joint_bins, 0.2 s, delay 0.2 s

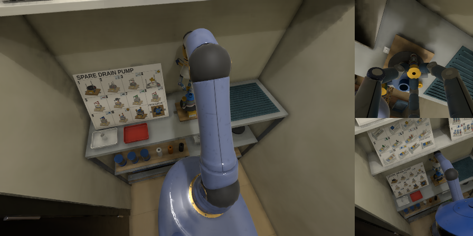R joints -8 32 -16 82 9 67 81, 575 -30 146, 0 -1 -100, -1 -100 1, 20, tips 0 -18 146, 16 10 146, -15 9 146. Torso joints 511. Base. Head -11 55. Camera 11 137 675, 57 -11 -82, -18 -98 0

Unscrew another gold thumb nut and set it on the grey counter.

140 127 145 128 119 127 51 9 128 128 128 128 128 128 128 128 128 128 128 128 128 128 128
